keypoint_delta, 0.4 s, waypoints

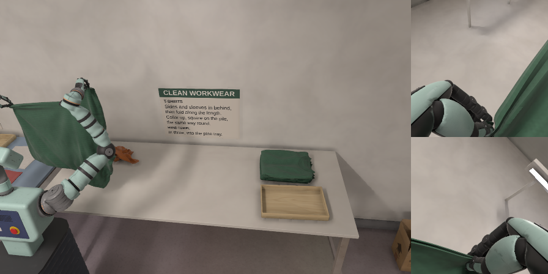R -654 653 1520, 8 53 85, 4 -85 53, 0, tips 13 33 105, 18 40 105, 3 37 104. L -1148 770 1606, 43 64 63, -36 77 -53, 0, tips 12 -30 105, 18 -43 106, 3 -41 107. Base. Camera 1449, -3 55 83, 100 6 0

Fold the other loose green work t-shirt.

R506501500500500500500500500t506542472i495472481m502487491 L505500500501499501501498500t507459473i497528483m502517489 B503426497
